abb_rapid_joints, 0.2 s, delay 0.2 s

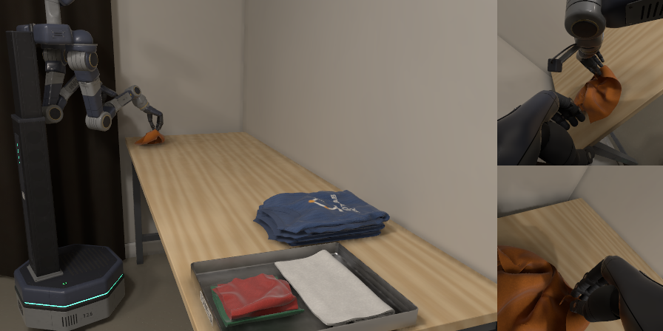R joints -40 23 7 83 -28 -75 40, 517 10 96, 5 0 -100, 99 -12 5, 0, tips 14 37 126, 21 53 126, 3 51 127, -13 47 122, -28 49 109. L joints 54 -16 -41 140 15 -94 -35, 336 168 192, 7 -3 -100, -92 38 -7, 40, tips 15 -19 124, 21 -75 126, 4 -74 125, -13 -75 121, -27 -76 110. Torso joints 681. Base. Camera -544 -2214 577, 59 76 -27, 80 -60 2
T_ROB_R: MoveAbsJ [-40.3,22.9,7.1,83.2,-28.0,-74.8,40.1], vmax, fine, tool0;
T_ROB_R: g_MoveTo 0.1;
T_ROB_R: Set_thumb [14.0,36.9,125.9];
T_ROB_R: Set_index [20.9,53.3,126.2];
T_ROB_R: Set_middle [3.3,50.6,127.3];
T_ROB_R: Set_ring [-13.0,47.3,121.5];
T_ROB_R: Set_little [-27.9,49.1,109.4];
T_ROB_L: MoveAbsJ [54.1,-16.5,-40.5,139.8,14.6,-94.2,-35.0], vmax, fine, tool0;
T_ROB_L: g_MoveTo 40.1;
T_ROB_L: Set_thumb [14.6,-19.4,124.1];
T_ROB_L: Set_index [20.8,-74.7,125.7];
T_ROB_L: Set_middle [3.9,-74.4,125.0];
T_ROB_L: Set_ring [-12.7,-75.0,121.4];
T_ROB_L: Set_little [-26.9,-76.3,109.6];
Set_torso [680.8];
Set_base [0.0,0.0,0.0];

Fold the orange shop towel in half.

T_ROB_R: MoveAbsJ [-38.0,16.7,8.0,93.2,-25.6,-76.0,34.5], vmax, fine, tool0;
T_ROB_R: g_MoveTo 0.0;
T_ROB_R: Set_thumb [16.3,54.9,120.0];
T_ROB_R: Set_index [20.6,45.3,123.6];
T_ROB_R: Set_middle [4.2,44.6,124.3];
T_ROB_R: Set_ring [-12.9,47.4,121.7];
T_ROB_R: Set_little [-27.8,49.8,109.4];
T_ROB_L: MoveAbsJ [53.7,-12.7,-42.4,134.9,14.3,-91.9,-32.4], vmax, fine, tool0;
T_ROB_L: g_MoveTo 39.9;
T_ROB_L: Set_thumb [14.8,-19.4,125.0];
T_ROB_L: Set_index [20.7,-74.8,125.7];
T_ROB_L: Set_middle [4.0,-74.3,125.8];
T_ROB_L: Set_ring [-12.7,-75.1,121.3];
T_ROB_L: Set_little [-27.0,-76.5,109.6];
Set_base [0.0,-0.1,0.0];
